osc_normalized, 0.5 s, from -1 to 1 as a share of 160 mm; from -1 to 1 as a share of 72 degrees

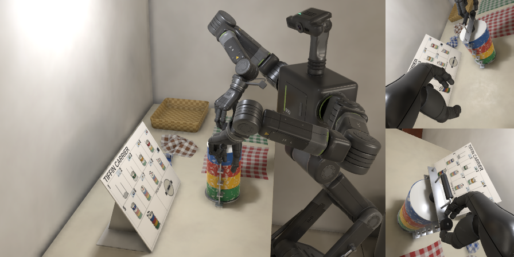R 323 -61 264, 0 0 -100, 94 35 0, 32, tips 15 23 124, 24 70 126, 7 71 126, -10 40 66, -21 40 60. L 474 293 323, 0 0 -100, -18 98 0, 45, tips 15 -17 124, 24 -76 126, 6 -77 125, -10 -40 66, -22 -39 60. Base. Camera 901 1257 954, -28 -85 -44, -95 31 0

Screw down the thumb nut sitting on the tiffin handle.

[0.000, -0.002, 0.000, 0.000, 0.000, 0.000, 0.89, -0.001, 0.019, -0.002, -0.003, -0.060, -0.002, 0.000, -0.079, -0.002, 0.000, 0.000, 0.000, 0.000, 0.000, 0.000, 0.000, 0.000, 0.000, 0.000, 0.000, 0.000, 0.05, 0.000, 0.000, 0.000, 0.000, 0.000, 0.000, 0.000, 0.000, 0.000, 0.000, 0.000, 0.000, 0.000, 0.000, 0.000, 0.000, 0.000, 0.000]
